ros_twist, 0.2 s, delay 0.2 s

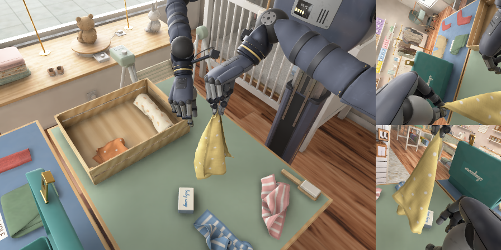R 463 -98 1017, -6 33 -94, 79 59 15, 23, tips 15 20 124, 15 73 125, 6 43 74, -10 41 66, -21 39 60. L 499 26 1167, 27 32 -91, -85 53 -6, 0, tips 14 -41 125, 16 -53 126, 6 -45 63, -10 -43 56, -22 -41 51. Base. Camera 872 329 1604, -46 -51 -72, -76 65 3

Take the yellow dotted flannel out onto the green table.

right_twist: {linear: {x: -0.030, y: -0.009, z: -0.003}, angular: {x: 0.22, y: -0.06, z: -0.52}}
right_gripper: {position: 0.024}
right_thumb: {thumb_x: 0.000, thumb_y: 0.000, thumb_z: 0.000}
right_index: {index_x: 0.000, index_y: 0.000, index_z: 0.000}
right_middle: {middle_x: 0.000, middle_y: 0.000, middle_z: 0.000}
right_ring: {ring_x: 0.000, ring_y: 0.000, ring_z: 0.000}
right_little: {little_x: 0.000, little_y: 0.000, little_z: 0.000}
left_twist: {linear: {x: 0.000, y: 0.000, z: 0.000}, angular: {x: 0.00, y: 0.00, z: 0.00}}
left_gripper: {position: 0.000}
left_thumb: {thumb_x: 0.000, thumb_y: 0.000, thumb_z: 0.000}
left_index: {index_x: 0.000, index_y: 0.000, index_z: 0.000}
left_middle: {middle_x: 0.000, middle_y: 0.000, middle_z: 0.000}
left_ring: {ring_x: 0.000, ring_y: 0.000, ring_z: 0.000}
left_little: {little_x: 0.000, little_y: 0.000, little_z: 0.000}
cmd_vel: {linear: {x: 0.000, y: 0.000}, angular: {z: 0.00}}
